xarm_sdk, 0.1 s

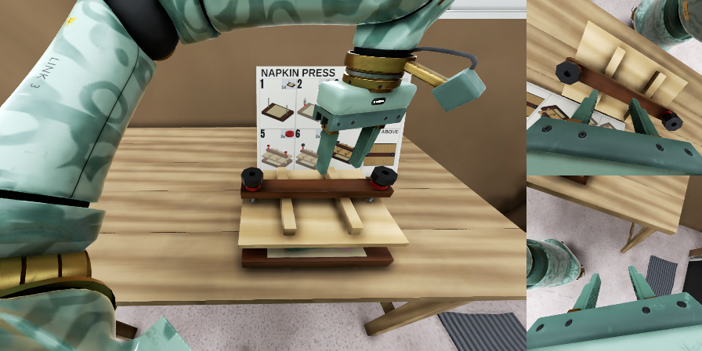R 363 -340 148, 34 25 -91, 87 -45 20, 50. L 502 75 178, -2 0 -100, -77 64 1, 56. Base. Head 34 41. Camera 234 48 356, 62 43 -66, 57 -82 0
right.set_servo_cartesian([363.0, -340.5, 148.4, 167.4, -21.6, 67.6])
right.set_gripper_position(388)
left.set_servo_cartesian([501.5, 75.2, 178.1, 179.2, -0.4, -129.6])
left.set_gripper_position(429)
base.move(0.0, 0.0, 0.0)
head.move(34.4, 41.3)

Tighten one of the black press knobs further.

right.set_servo_cartesian([363.1, -340.6, 148.3, 167.5, -21.7, 67.6])
left.set_servo_cartesian([525.8, 40.4, 177.5, 179.7, 0.0, -132.1])
head.move(34.3, 41.3)
